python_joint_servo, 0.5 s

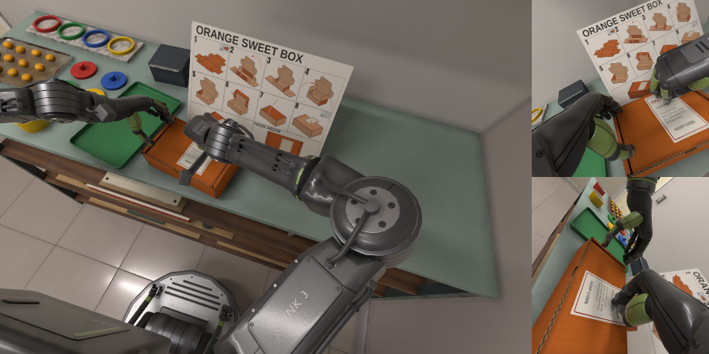R joints 112 30 -122 105 67 -23 26, 521 -19 946, 31 3 -95, 41 90 16, 0, tips 12 43 121, 23 48 125, 4 51 125, -12 51 122, -28 53 109. L joints 91 51 -93 113 61 -50 69, 515 107 963, 3 -34 -94, -98 17 -9, 65, tips 15 -7 125, 21 -86 126, 4 -87 125, -12 -87 122, -26 -87 110. Torso joints 383. Base. Camera 184 -249 1510, 46 7 -89, 28 -96 6
right.servo_j([1.946, 0.530, -2.126, 1.840, 1.175, -0.409, 0.449])
right.gripper.move(0.000)
right.move_thumb(0.012, 0.043, 0.121)
right.move_index(0.023, 0.048, 0.125)
right.move_middle(0.004, 0.051, 0.125)
right.move_ring(-0.012, 0.051, 0.122)
right.move_little(-0.028, 0.053, 0.109)
left.servo_j([1.588, 0.894, -1.620, 1.979, 1.067, -0.871, 1.205])
left.gripper.move(0.065)
left.move_thumb(0.015, -0.007, 0.125)
left.move_index(0.021, -0.086, 0.126)
left.move_middle(0.004, -0.087, 0.125)
left.move_ring(-0.012, -0.087, 0.122)
left.move_little(-0.026, -0.087, 0.110)
torso.move(0.383)
base.move(0.000, 0.000, 0.000)

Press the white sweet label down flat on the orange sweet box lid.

right.servo_j([1.939, 0.524, -2.133, 1.834, 1.179, -0.407, 0.444])
right.move_thumb(0.012, 0.043, 0.122)
right.move_index(0.023, 0.051, 0.126)
right.move_middle(0.003, 0.051, 0.125)
right.move_ring(-0.012, 0.052, 0.122)
left.servo_j([1.554, 0.876, -1.657, 1.935, 1.068, -0.826, 1.195])
left.gripper.move(0.064)
left.move_little(-0.027, -0.090, 0.109)
torso.move(0.381)
